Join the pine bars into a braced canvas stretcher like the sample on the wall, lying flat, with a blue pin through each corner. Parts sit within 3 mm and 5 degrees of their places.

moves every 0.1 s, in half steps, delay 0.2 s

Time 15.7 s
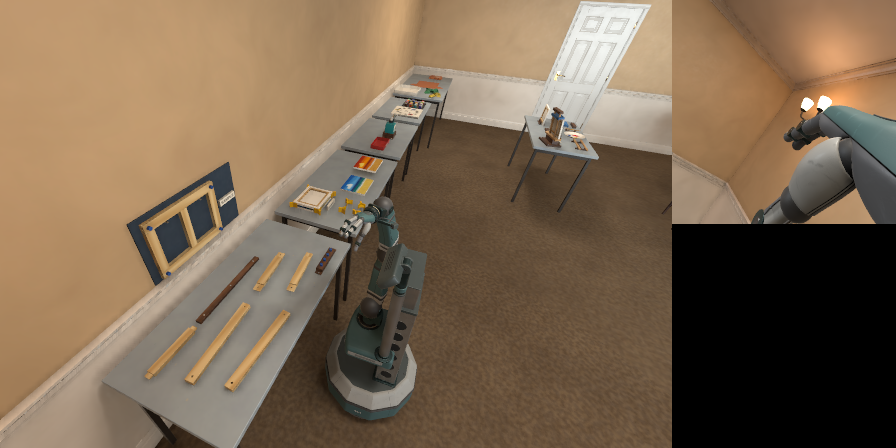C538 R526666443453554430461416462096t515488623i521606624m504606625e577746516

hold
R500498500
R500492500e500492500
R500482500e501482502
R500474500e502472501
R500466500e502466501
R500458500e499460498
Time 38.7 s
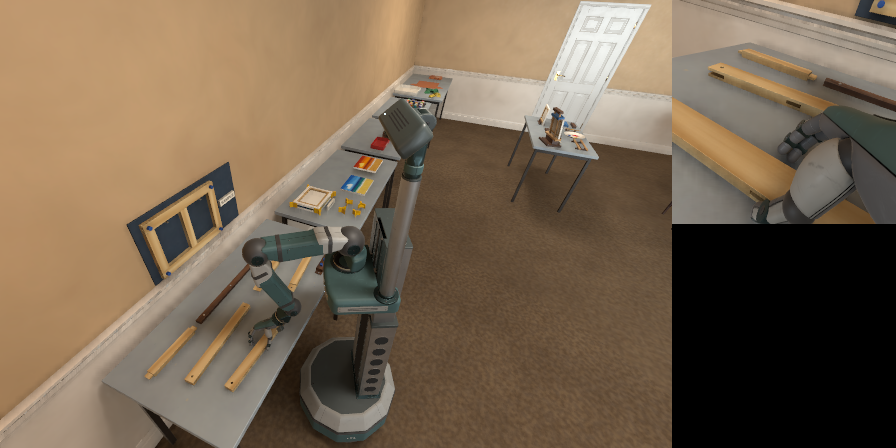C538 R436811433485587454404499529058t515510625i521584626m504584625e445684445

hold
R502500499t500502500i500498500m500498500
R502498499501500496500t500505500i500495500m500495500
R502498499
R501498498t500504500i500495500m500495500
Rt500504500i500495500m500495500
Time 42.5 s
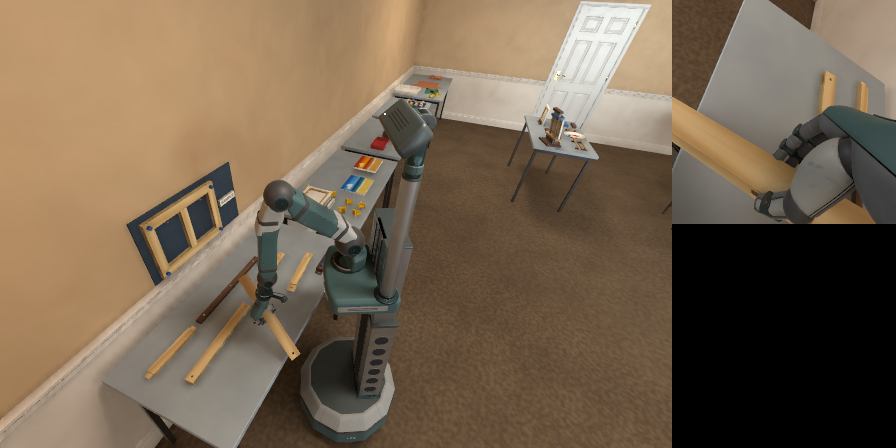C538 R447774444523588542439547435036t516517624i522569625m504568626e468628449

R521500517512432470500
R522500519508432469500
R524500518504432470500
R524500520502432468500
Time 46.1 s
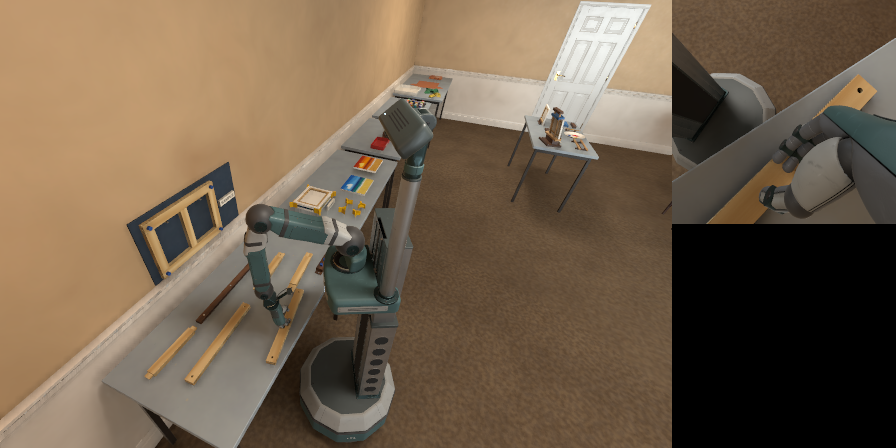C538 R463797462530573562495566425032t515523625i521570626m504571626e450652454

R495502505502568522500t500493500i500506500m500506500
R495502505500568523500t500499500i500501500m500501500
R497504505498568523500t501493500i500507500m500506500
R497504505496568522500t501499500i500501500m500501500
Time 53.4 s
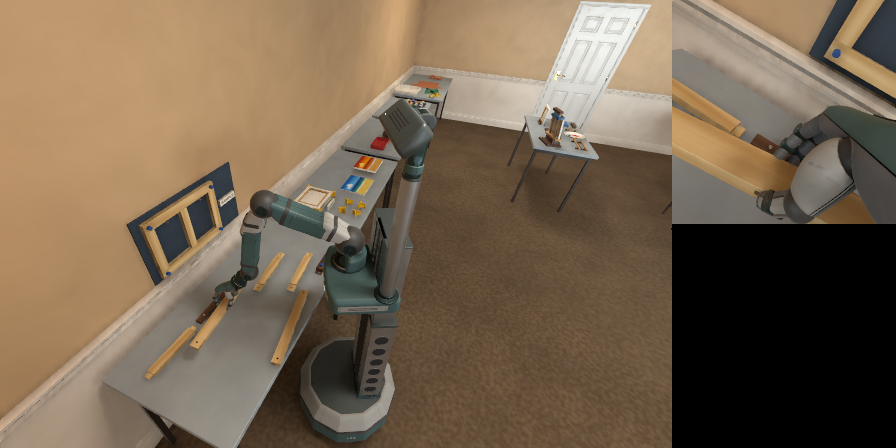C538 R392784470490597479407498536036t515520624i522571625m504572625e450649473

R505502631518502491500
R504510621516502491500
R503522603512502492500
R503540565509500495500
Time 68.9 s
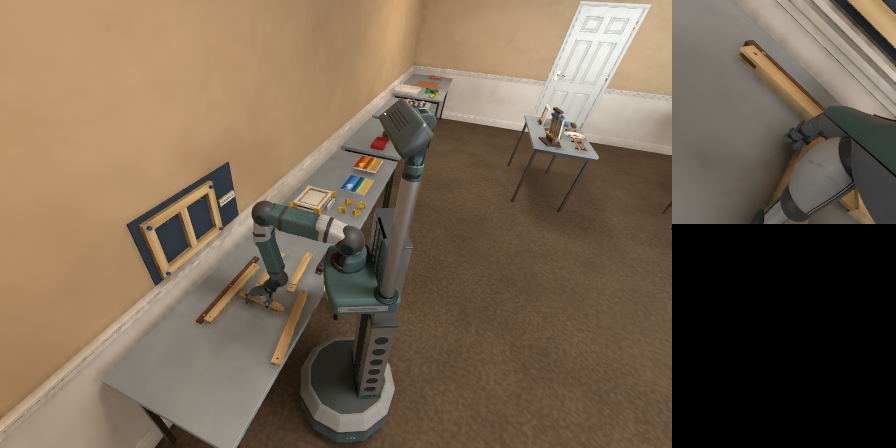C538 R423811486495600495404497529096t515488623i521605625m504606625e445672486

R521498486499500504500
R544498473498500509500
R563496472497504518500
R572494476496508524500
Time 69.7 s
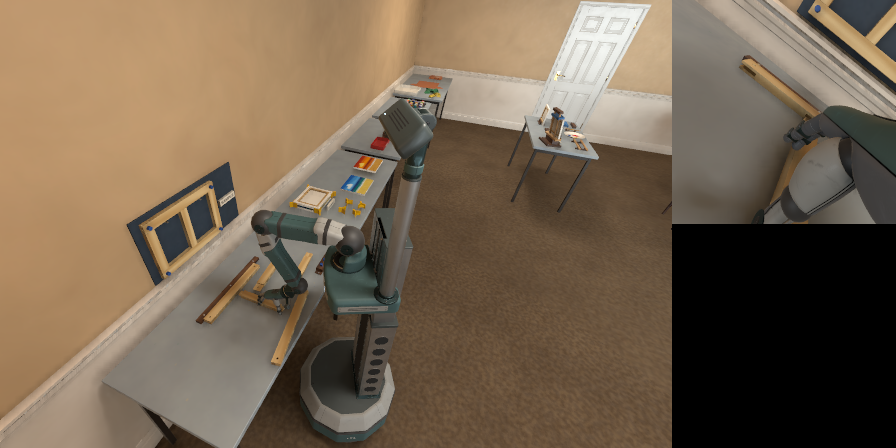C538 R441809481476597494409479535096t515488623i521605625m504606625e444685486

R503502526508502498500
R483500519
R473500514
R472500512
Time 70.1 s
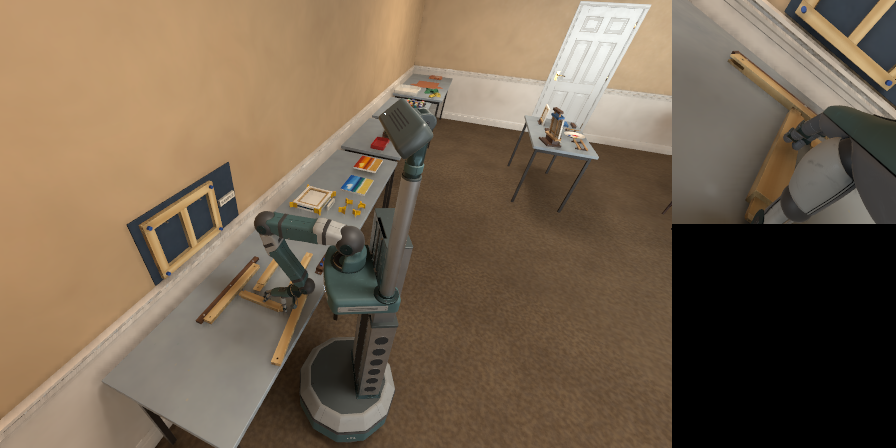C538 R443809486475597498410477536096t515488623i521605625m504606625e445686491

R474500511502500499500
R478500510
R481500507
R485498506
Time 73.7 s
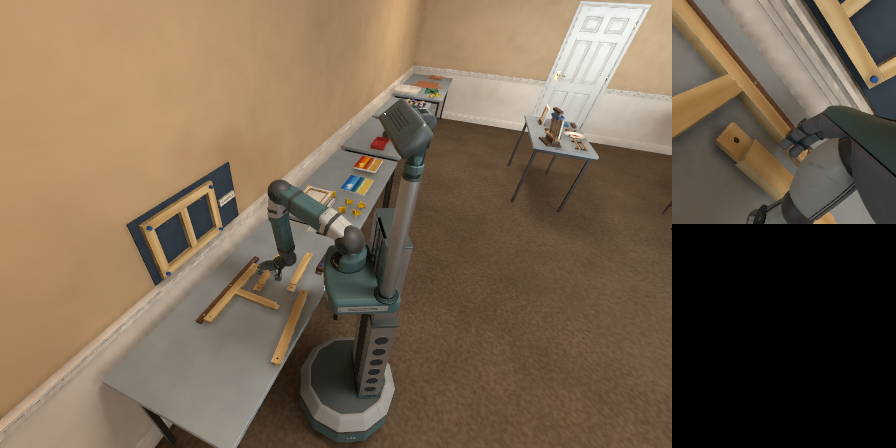C538 R430799526497598519407490534072t515504625i521590625m504591625e458661510

R489502559508496490500t500504500i500495500m500495500
R489506559506496490500t500502500i500496500m500495500
R489510557506496490500t500499500i500498500m500495500
R490518548504496491500t500504500i500497500m500499500
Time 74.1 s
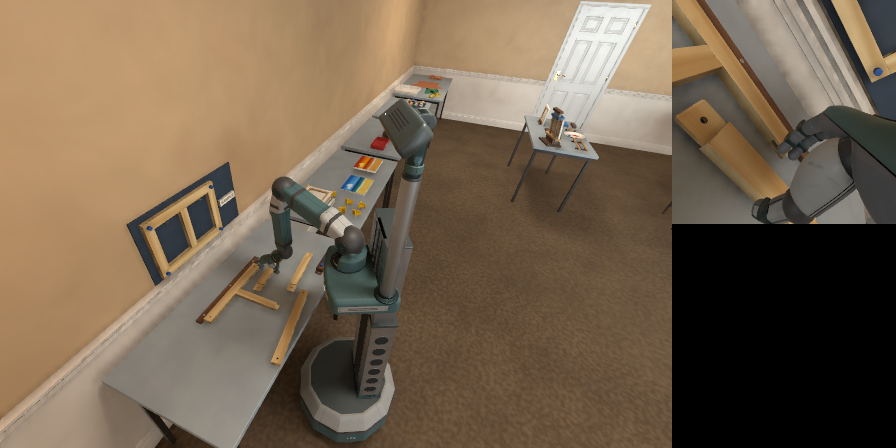C538 R428799538504597524405496532059t515511625i521584625m504586625e461661515

R494524537502498493500t500511499i500493500m500498500
R497518519t500502500i500498500m500498500
R500506506502498499500t500497500i500502500
Rt500494500
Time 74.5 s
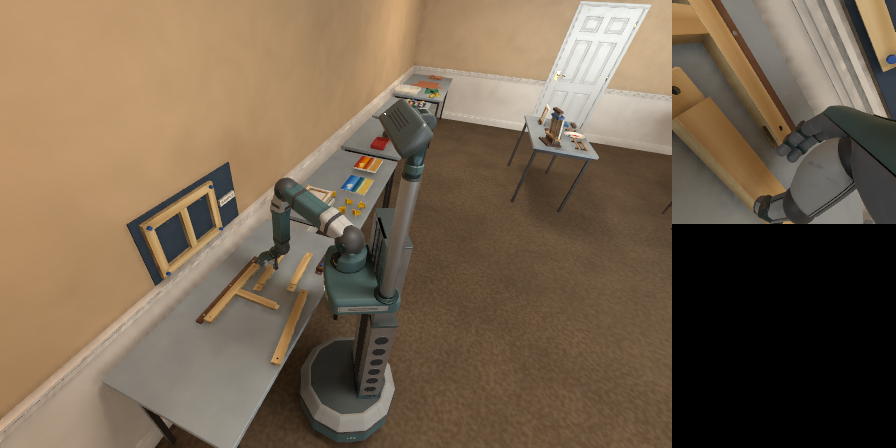C538 R426803546508596526405500530048t515518624i521578626m504583625e462665518

hold
R500504500
R500520500
R499536498t500506500i500495500m500495500
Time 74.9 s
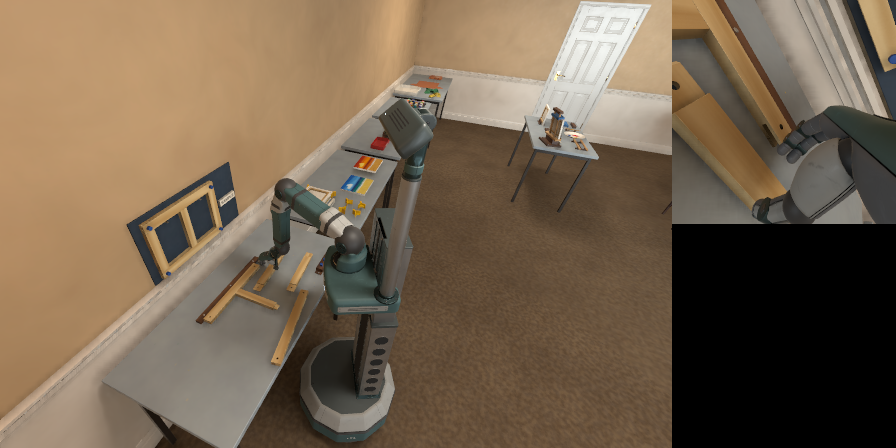C538 R426803546508596527404500530055t515512624i521582625m504582625e462665518

R499538498
R500532500i500495500m500495500
R500518500t500504500i500495500m500495500
Rt500504500i500495500m500495500
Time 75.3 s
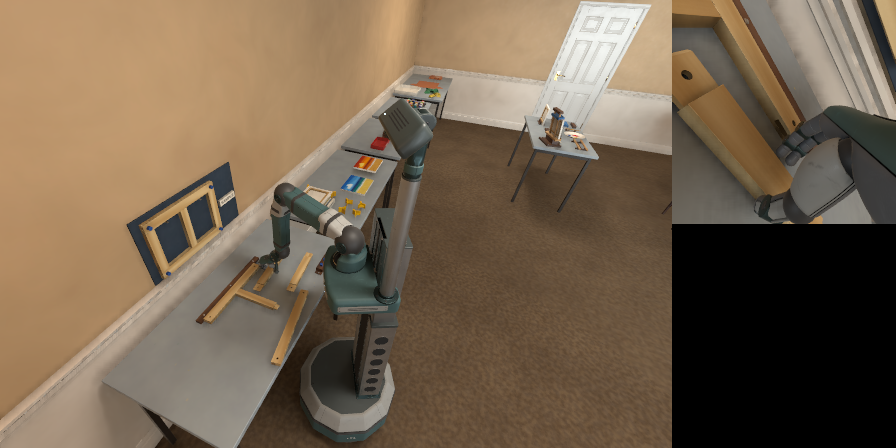C538 R426811546508596527404500530045t515517624i521577626m504577625e460672519

Ri500495500m500495500
Rt500499500i500499500m500498500
R500500500t501511498i500493499m500496499
Rt502524494i500485496m500493497
Rt503533490i500480494m500490496
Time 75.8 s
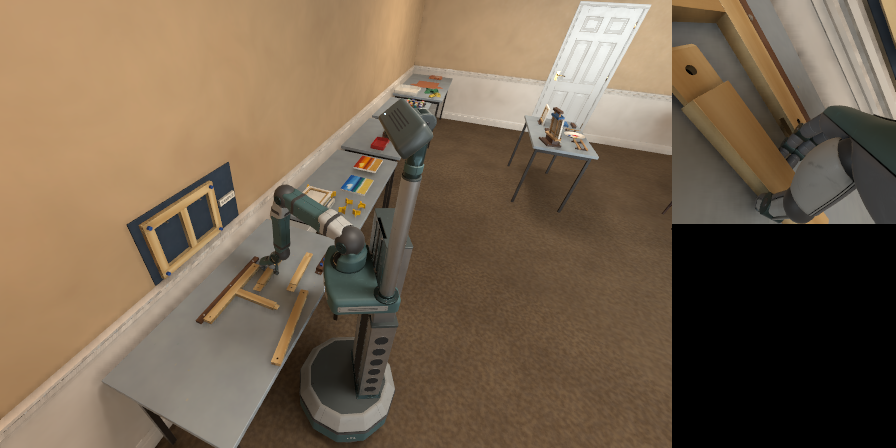C538 R426812546508596527404500530037t516520624i521572625m504572625e460673519

hold
R500494500t502532490i499479494m500489497
R498470494
R495448481500496500500t503532490
R485448444500488500500
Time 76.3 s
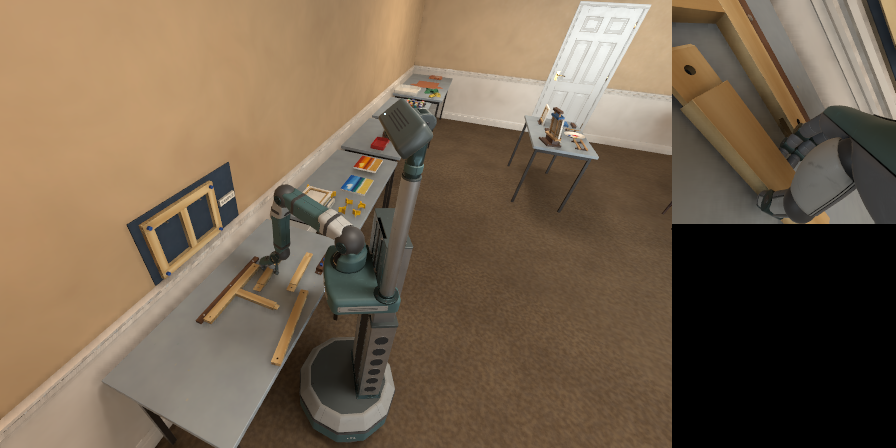C538 R426809545508596527404500529036t515521624i521571625m504572625e460670519

R475462407500478500500
R466480385502472499500
R462492378502470499500
R464498375500468500500
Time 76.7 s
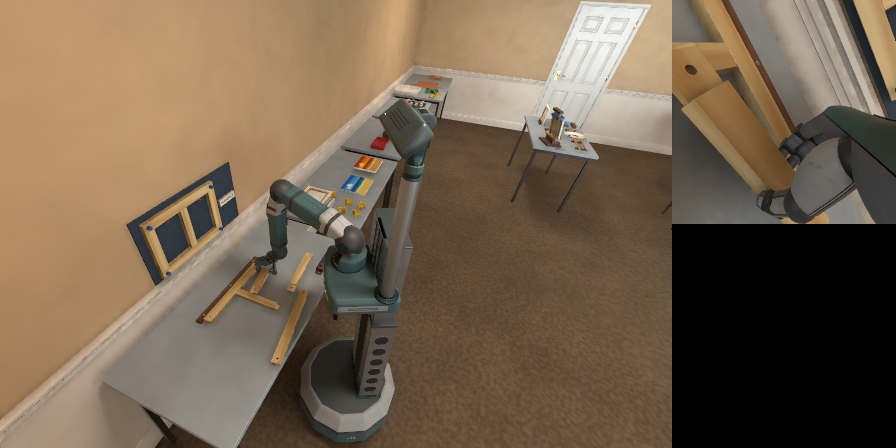C538 R421801529504596528401500516036t515521624i521571625m504572625e456662508

R463500373500468500500
R463500371500468500500
R463502371500468500500
R463500371500468500500
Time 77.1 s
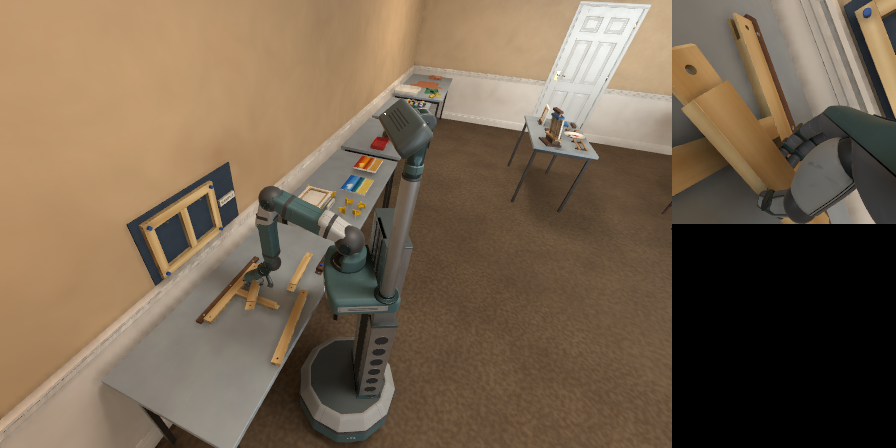C538 R414801503498596529400500493036t515521624i521571625m504572625e449661492

R463500371500468500500
R463500371500468500500
R464500371500468500500
R465500373500470500500
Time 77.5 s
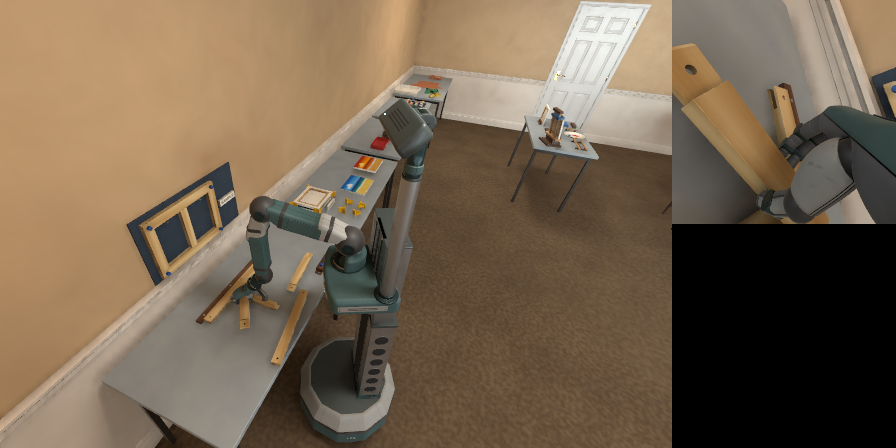C538 R406801477491595529405500470036t515521624i521571625m504572625e446662474

R463498373501472502500
R465498373501472502500
R465500373501472502500
R466504375500474500500
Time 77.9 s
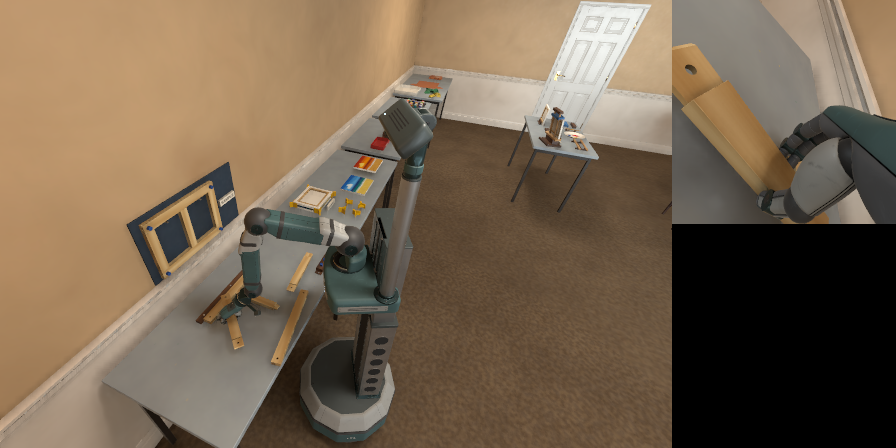C538 R398801451485595527413500450036t515521624i521571625m504572625e446663457

R468512384500478500500
R478526413498484501500
R487542444498490501500
R495546472
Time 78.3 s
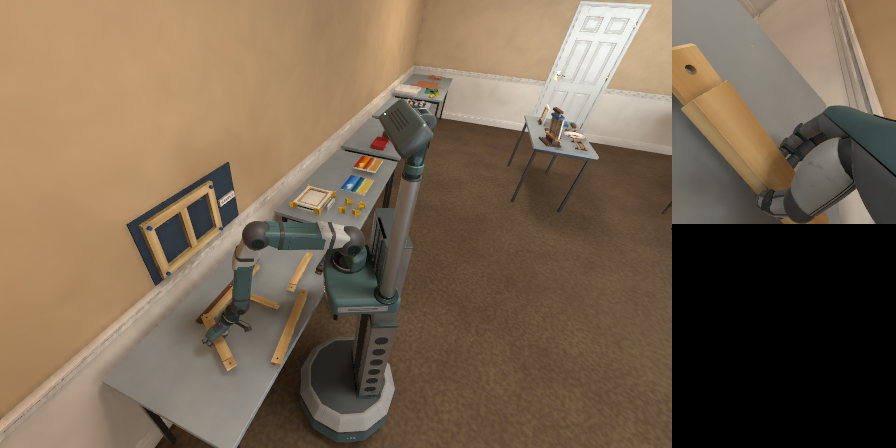C538 R391804428480595525423501437036t515521624i521571625m504572625e447668444

R499538490t502525494i499484496m500491498
R501522498t501509498i500494499m500497499
Rt500499500i500501500m500501500
Rt500497500i500503500m500503500
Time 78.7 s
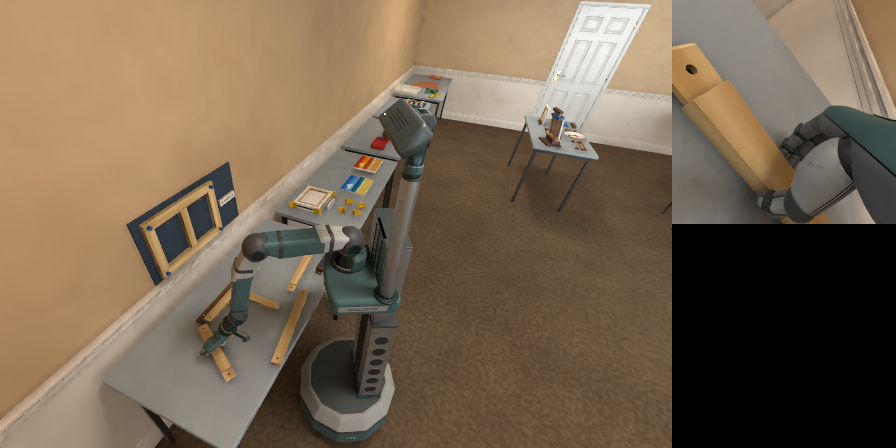C538 R391812425480595524424500435037t515520624i521572625m504572625e446676442

Rt500496500i500505500m500505500
Rt500491500i500510500m500510500
Rt500493500i500507500m500507500
Rt500497500
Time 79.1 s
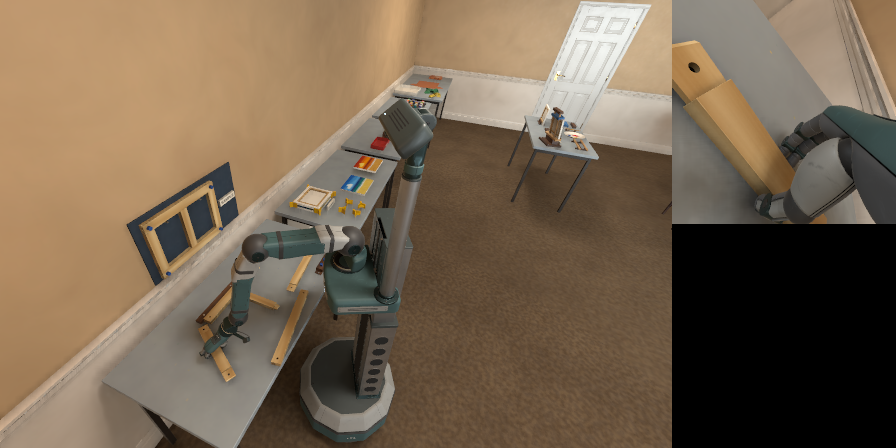C538 R391812425480595524424500435048t515515624i521578625m504578626e446677442

hold
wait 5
R514498484496504493500t500499500i500502500m500502500
R530494467493508481500t500496500i500504500m500504500
R544492450491512474500i500504500
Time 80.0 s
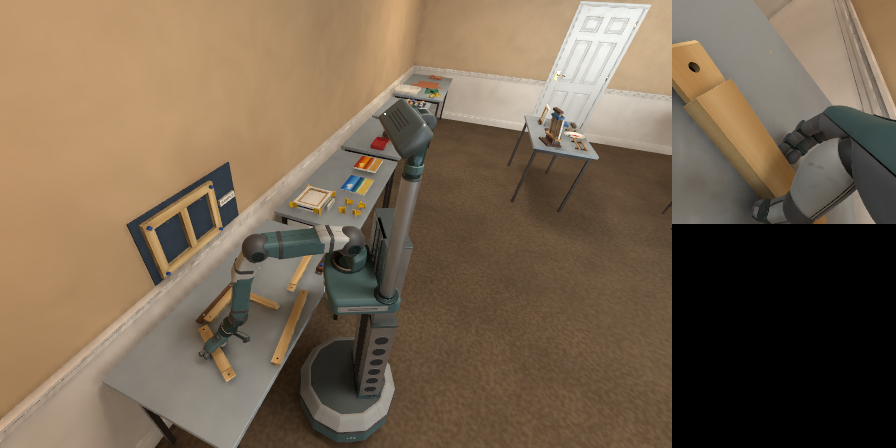C538 R392812424482596523423501436056t515511624i521582625m504583626e447676441

R551492444490516472500t500495500i500505500m500505500
R554492454492518471500
R555492473496518472500t500495500i500504500m500504500
R552492502499518473500
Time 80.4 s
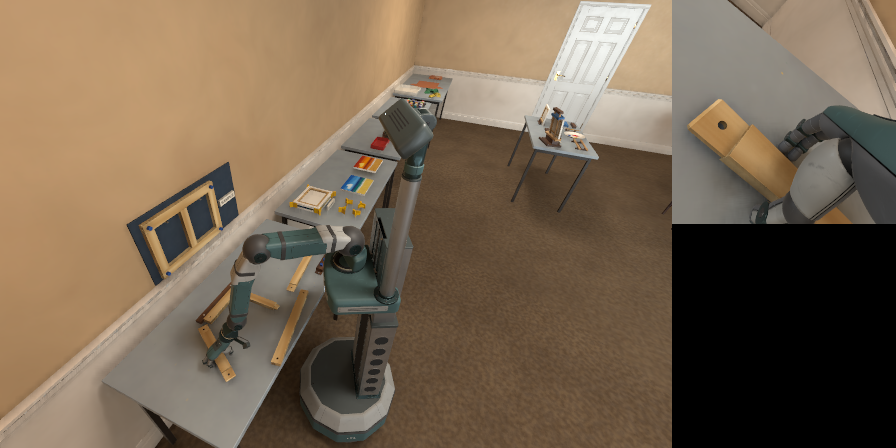C538 R403810414503598517418513444067t515506624i521588625m504588626e450671435

R551494527501520475500t500496500i500504500m500504500
R546492539502522479500t500497500
R545492544501522481500t500496500i500504500m500504500
R539492545503518487500
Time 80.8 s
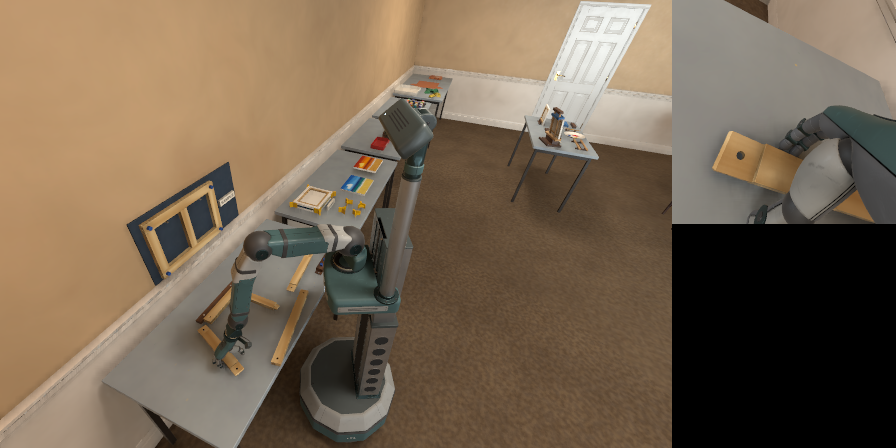C538 R414809417523596515414528456076t515502624i521592626m504593626e451666436

R533496543502514491500t500498500i500502500
R514498527497516497500
R496498509492522502500t500499500i500501500m500501500
R485498500489528505500i500501500
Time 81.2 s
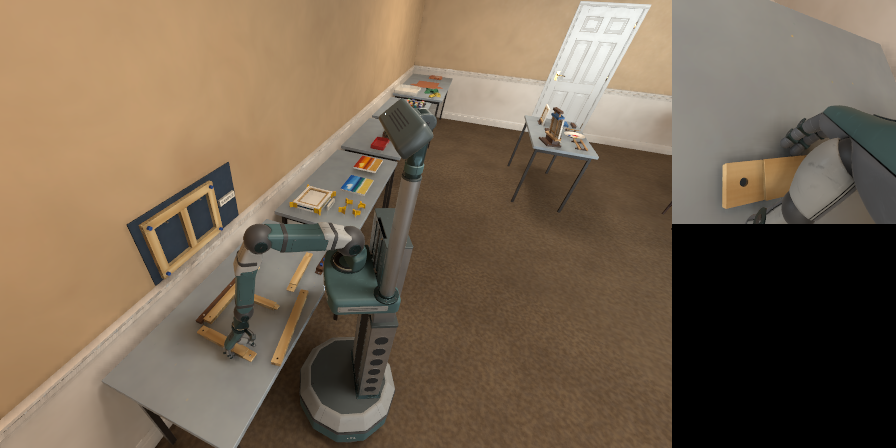C538 R421807425531594512412533467081t515498624i521595626m504595626e450663440

R483498498487532506500t500498500i500502500m500502500
R483500498485534506500
R481500497483534507500
R482500497483534507500i500501500
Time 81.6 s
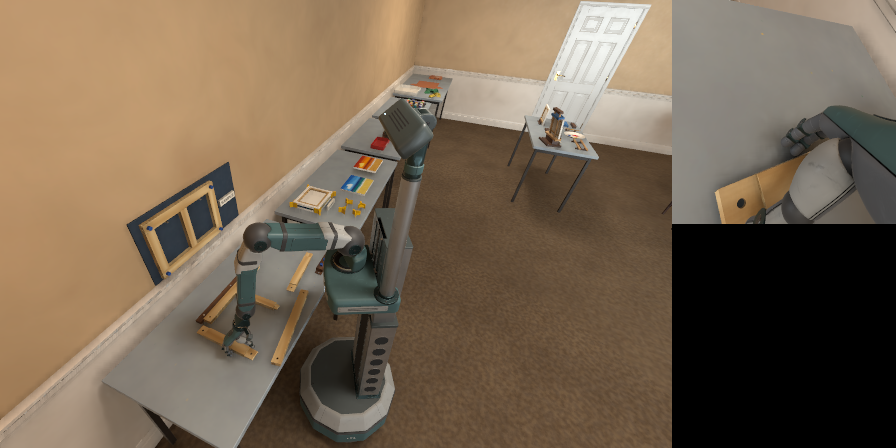C538 R418807424528596496405528485085t515497624i521597626m504597626e449664441

R482498497483534507500t500499500i500501500m500501500
R482498497483534507500
R482498497481534505500t500498500i500501500m500502500
R483500498481532505500
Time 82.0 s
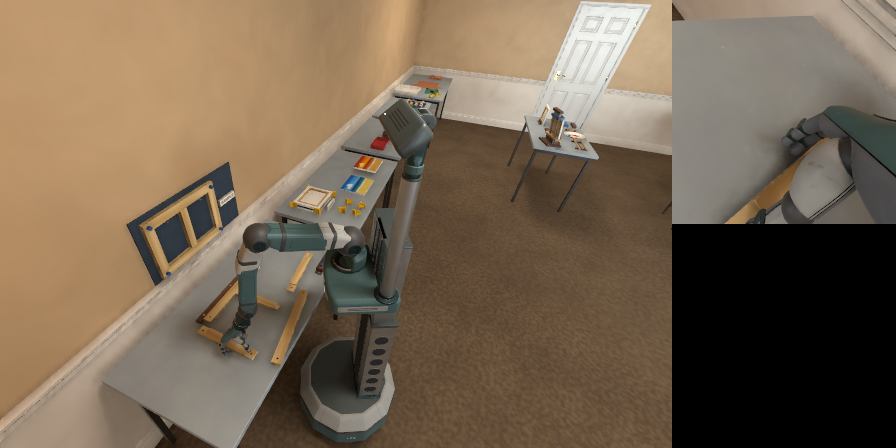C538 R413807422521595477403523507087t515495624i521598626m504598626e449665442

R483500498481532505500t501498500i500502500m500502500
R483500498479532508500
R479502500478530510500t500498500i500503500m500503500
R470506504480524518500t500498500
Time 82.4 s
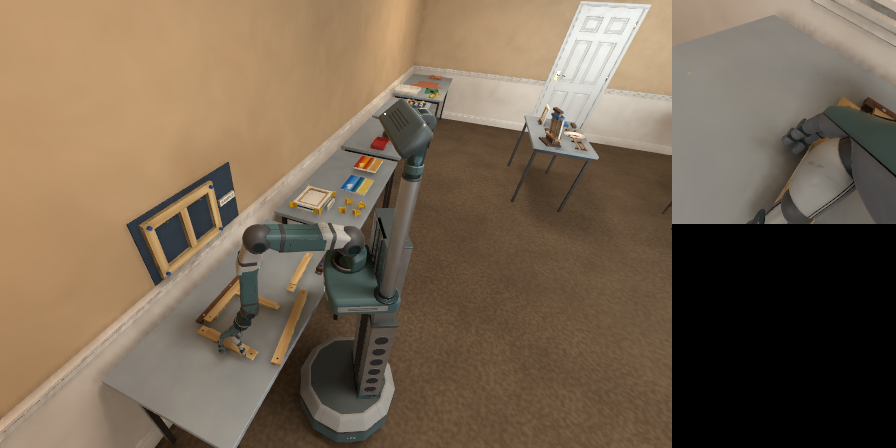C538 R409807421509591460406521527092t515493624i521601625m504600626e448667442

R461510511482518526500t500497499i500503499m500504499
R457514516488510532500
R455516519493502535500t500497499i500503499m501504500
R465514524500498531500
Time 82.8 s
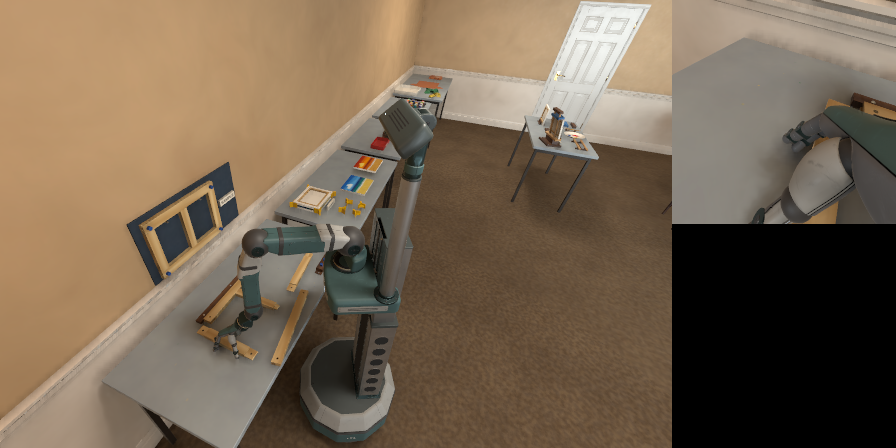C538 R401808422488585449408510537096t515490624i521602625m504604625e446675444

R477510531506498523500
R494506539513496509500
R511502547518494497500
R518498551519494493500
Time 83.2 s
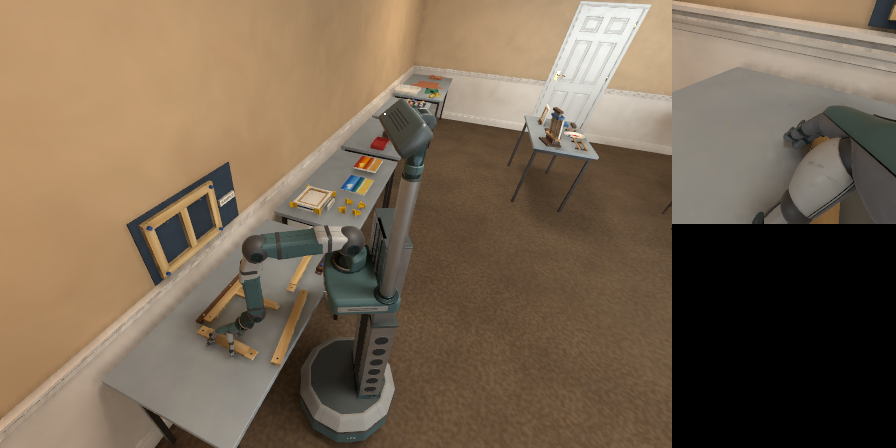C538 R396811428476584452407493535096t515488623i522606624m505607625e444682448

R520500550518496491500
R517500547514498492500
R516500543511500495500
R513498534508500498500
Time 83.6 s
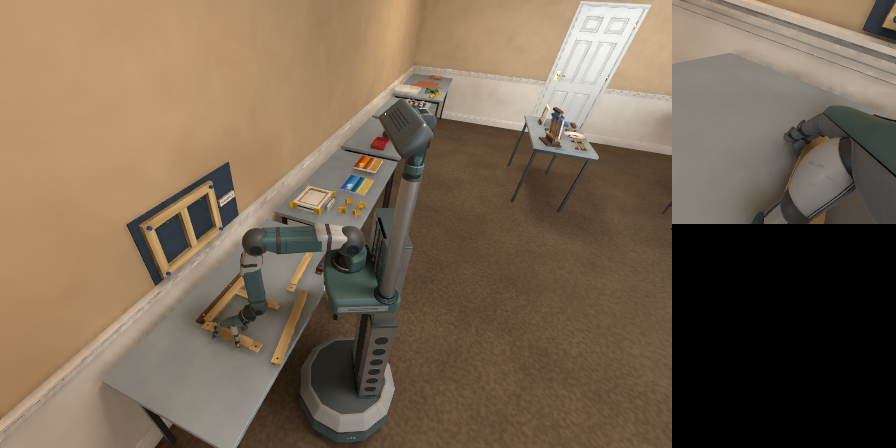C538 R400811439482591462405494531096t515488623i522606624m505607625e443678454

R510498522506500498500
R505500511
hold
hold
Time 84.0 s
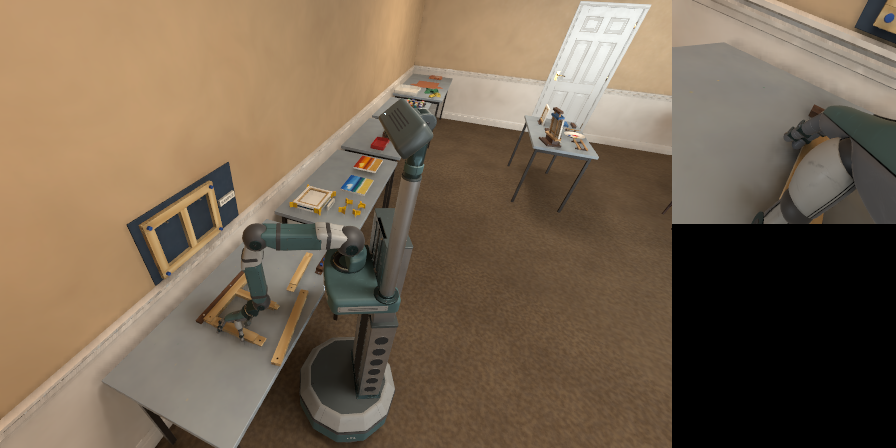C538 R402811444483592465405494531096t515488623i522606624m505607625e443677457

hold
R501500504
R502500506502500499500
hold
hold
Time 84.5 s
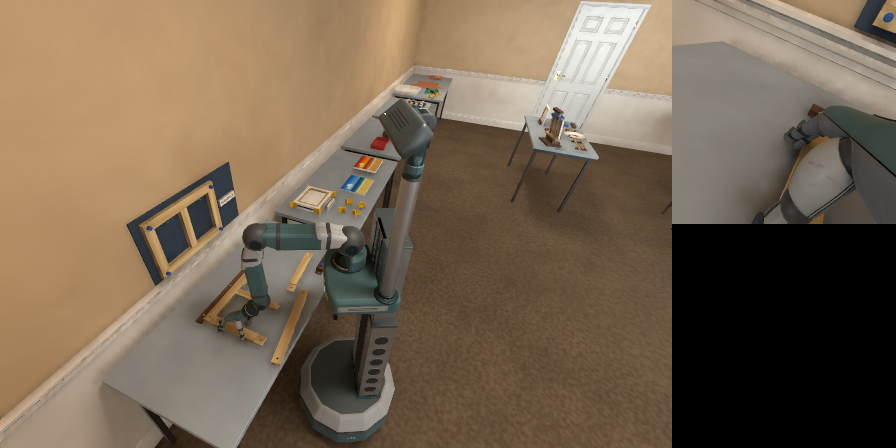C538 R402811445483592466405494531096t515488623i522606624m505607625e443677458

hold
R499476496
R499452496500498500500t500501500i500499500m499499500
R512434513502500501500
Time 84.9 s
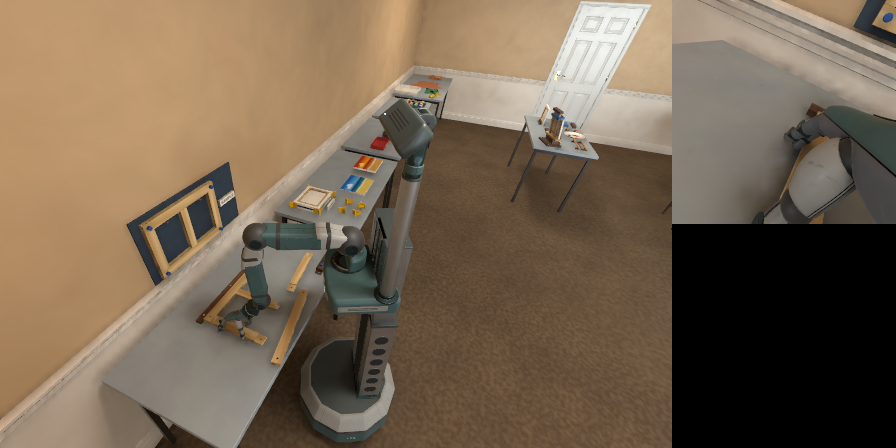C538 R402809445484593466405494531096t515488623i522606624m505607625e443675458

R529432538505502503500t500502501i500498501m500497500
R547448566509506504500
R563472586512508505500t500503501i500497501m500496500
R570490595512510507500
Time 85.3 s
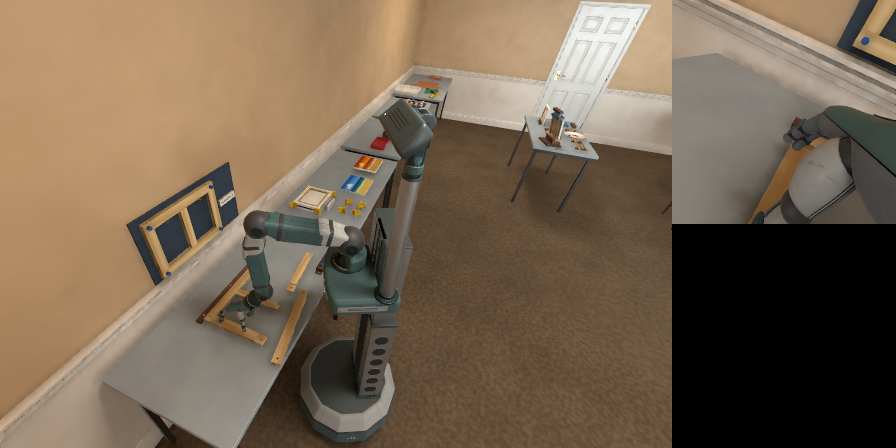C538 R407796452481593470406491532096t515490624i522604625m504604625e445662462

R570498597514512506500t500504501i500497500m500496500
R571502599514514505500t500505501i500497501m500499500
R573502598514516505500t500504500i500497500m500497500
R573502598516518504500t500506501i500496501
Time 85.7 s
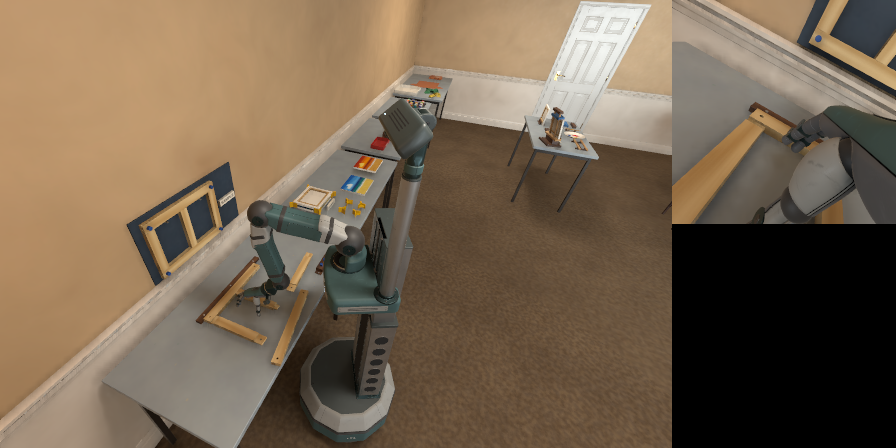C538 R422795473475595481409484539091t515494625i521600626m504600625e445664477

R571502599515520502500t500502499i500498499m500496500
R571502601515522502500t500503500i500499500m500498500
R571500601517524502500t500511501i499494501m500496500
R571500599516524500500t500501500i499500500m500499500
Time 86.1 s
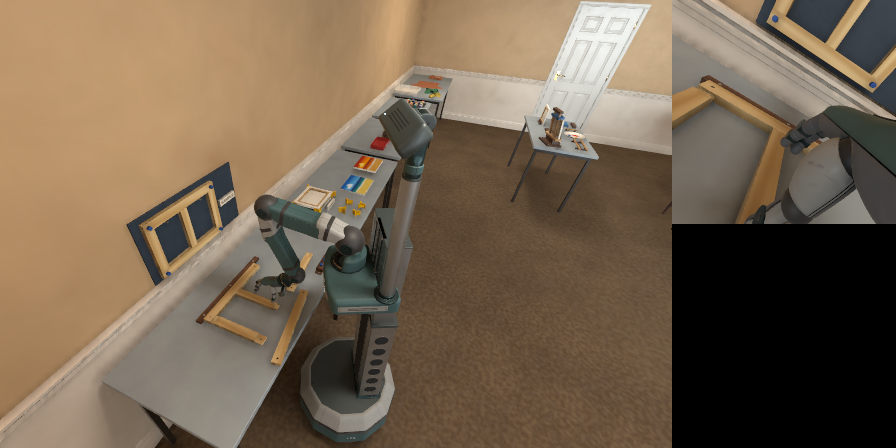C538 R436795494471595495416477549082t515499625i521596626m504597625e448669496

R571500599516526498500t500507500i500496500m500497500
R571500599516526498500t500497499i500501499m500497500
R569502599517526495500t500500499i500499499m500495500
R569506599517526495500i500499499
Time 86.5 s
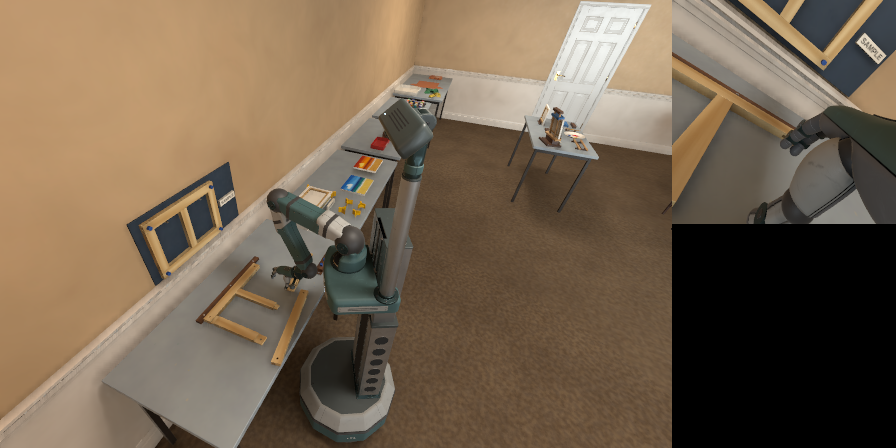C538 R451795515472595512426471561073t515505625i521593626m504594625e458673516

R567510594515526494500i500497500m500497500
R553520573511520495500t500505500m500498500
R536528548507512496500t499500500i500498500m500499500
R517522524506506498500t500499500
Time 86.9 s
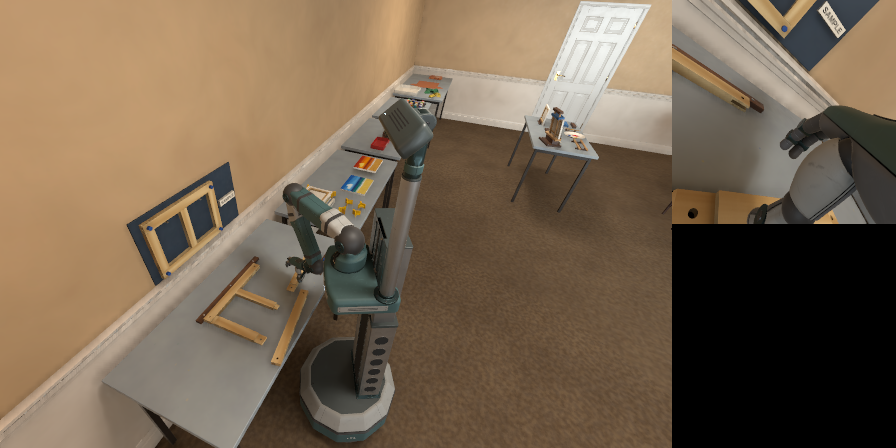C538 R464797534479594526436467570070t515505624i521591626m504590625e471677531

hold
hold
hold
R500516500
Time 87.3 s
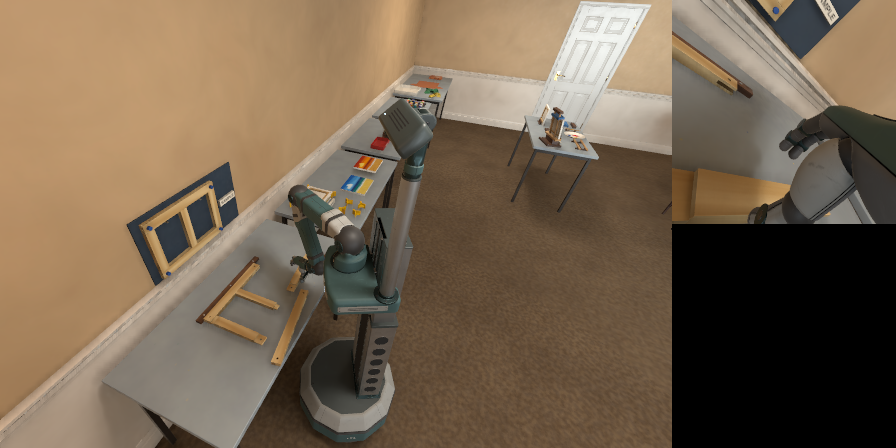C538 R466800537480594529438465570070t515504624i521589625m504589625e473680534

R499532498
R499540496
R495536497500498500500
R474522503500494500500
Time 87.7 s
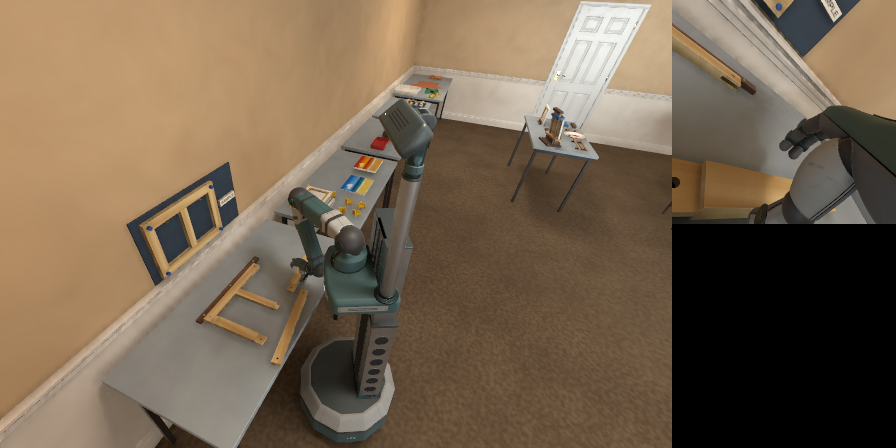C538 R466805536480594528438465570070t515504624i521589625m504589625e473686534

R451508509500490500500
R432500517500488500500
R425498521498488501500
R423498528498490501500
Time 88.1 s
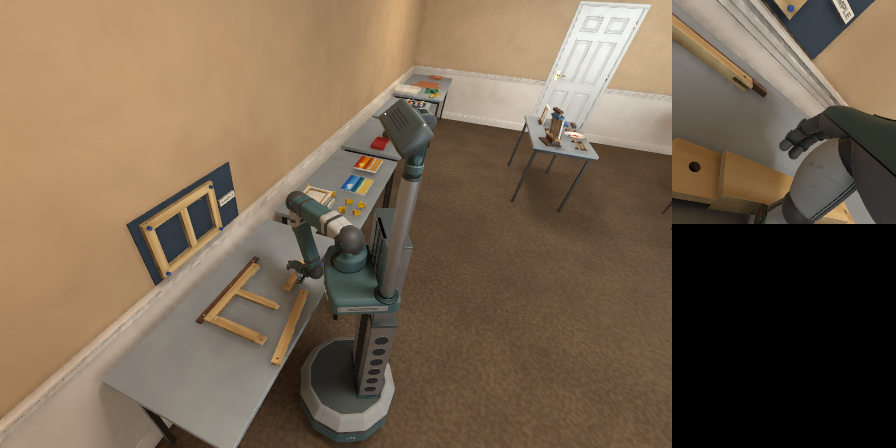C538 R457808538478594527434465566070t515504624i521589625m504589625e469686531

R425498535
R431498544500496500500
R435498549
R441500556
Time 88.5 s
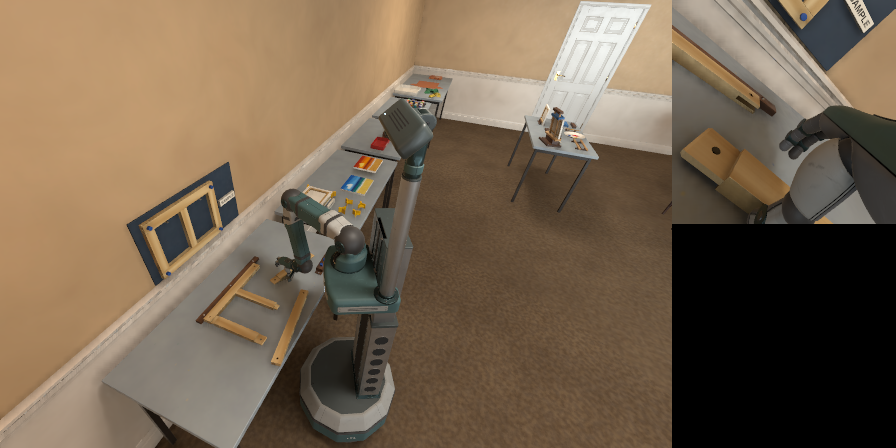C538 R442808546477594525430466563070t515504624i521589625m504589625e466681527

R444498561501502502500
R452498567501504502500
R459498569500506500500
R469500567500506500500
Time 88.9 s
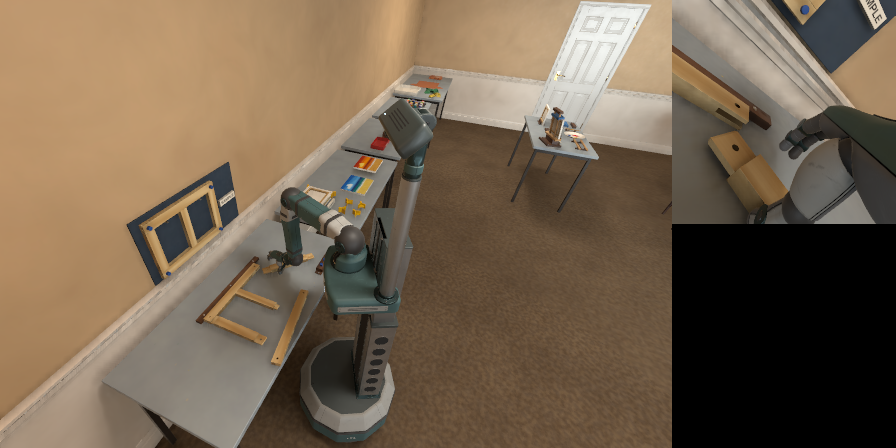C538 R430808558477594526431465564070t515504624i521589625m504589625e466680527

R478500556500506500500
R489500534
hold
hold
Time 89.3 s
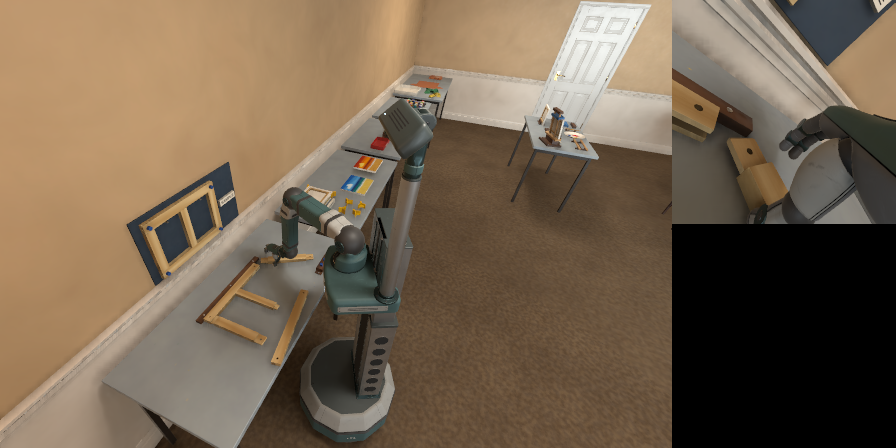C538 R424808570478594526433466566070t515504624i521589625m504589625e468681529

hold
R502480493
R506458490498500499500i500501500m500501500
R529442498492504492500
R556444507483508482500t500498500i500502500m500502500
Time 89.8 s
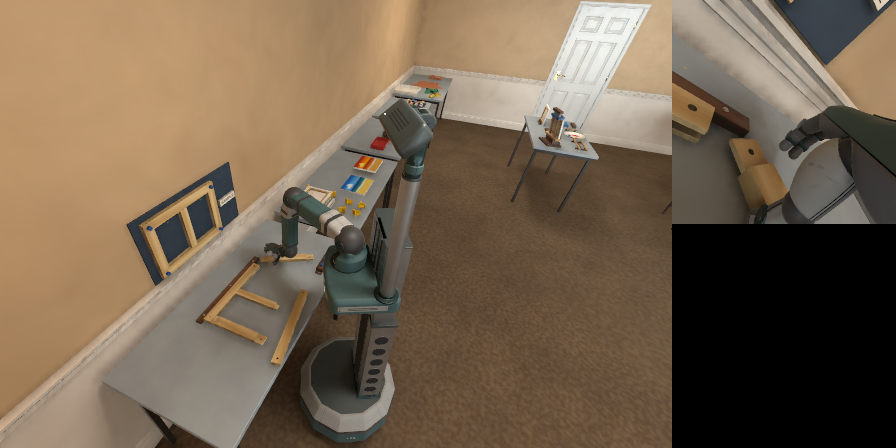C538 R425806569478594526433466566070t515504624i521589625m504589625e468677529

R578460514472514474500
R594480518465518472500t500497500i500502500m500502500
R603492519463520471500
R605498521461518471500t500498500i500502500m500503500
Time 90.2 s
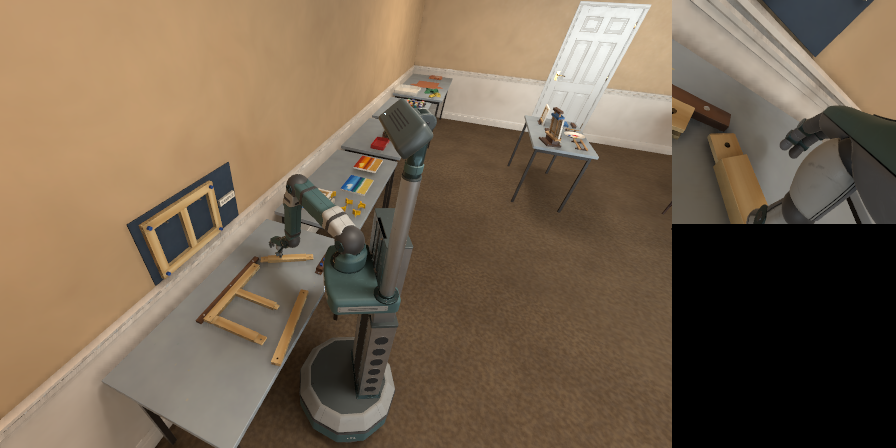C538 R438796570492599512435485575074t515502624i521591625m504591625e476660531

R605504521461520471500m500502500
R601508520462520475500t500498500i500502500m500502500
R581516517468516482500t500499500
R556522514478510487500
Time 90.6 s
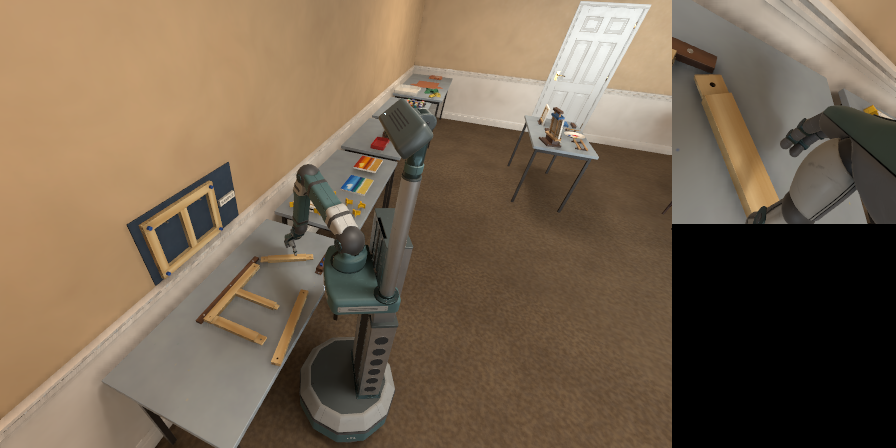C538 R460796573512598485447519583078t515500624i521593625m504594625e487655536

R531516506488506493500
hold
R504500501
hold
